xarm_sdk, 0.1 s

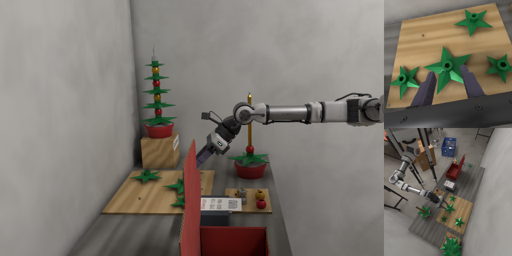R 862 111 93, 47 53 -71, 74 -67 0, 44. Base. Camera -64 919 512, 74 -63 -24, -66 -75 -4
arm.set_servo_cartesian([861.7, 111.4, 93.5, -179.8, -45.1, 48.0])
arm.set_gripper_position(343)
base.move(0.0, 0.0, 0.0)

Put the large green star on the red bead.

arm.set_servo_cartesian([885.4, 135.8, 73.5, -180.4, -45.2, 46.6])
base.move(0.1, 0.0, 0.0)
